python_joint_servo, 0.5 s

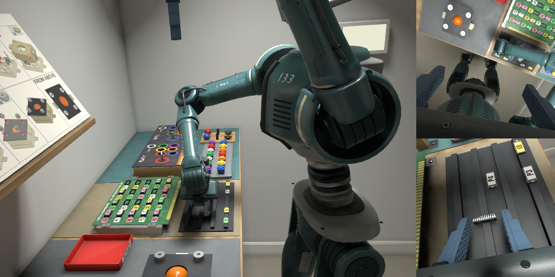R joints 76 22 -121 104 -107 103 9, 319 -222 891, -11 -70 -71, -99 15 0, 43. L joints 157 4 -117 68 -23 103 -125, 353 0 1438, 0 0 -100, 0 -100 0, 110. Torso joints 505. Base. Camera 339 830 1482, -5 -94 -34, -100 7 -7
right.servo_j([1.327, 0.389, -2.119, 1.809, -1.861, 1.802, 0.161])
right.gripper.move(0.043)
left.servo_j([2.732, 0.069, -2.040, 1.194, -0.405, 1.794, -2.176])
left.gripper.move(0.110)
torso.move(0.505)
base.move(0.000, 0.000, 0.000)

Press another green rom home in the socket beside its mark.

right.servo_j([1.328, 0.389, -2.118, 1.810, -1.861, 1.803, 0.161])
right.gripper.move(0.014)
